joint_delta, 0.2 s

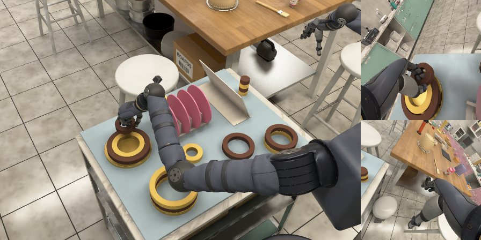R joints 85 43 -70 87 -119 79 -138, 660 -230 262, 0 0 -100, 100 0 0, 96, tips 15 -12 123, 21 106 124, 4 106 125, -13 107 122, -28 104 102. L joints 42 45 -21 73 18 -86 57, 615 539 97, 0 0 -100, -53 -85 0, 16, tips 15 -31 124, 23 -62 125, 7 -62 125, -10 -41 60, -22 -40 54. Torso joints 683. Base. Camera -323 652 1128, 64 -21 -74, -31 -95 0

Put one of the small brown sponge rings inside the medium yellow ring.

Rt500500500 L395559551603539488525485t501495499i500503499m500503499r500500500l500500500 B500500500
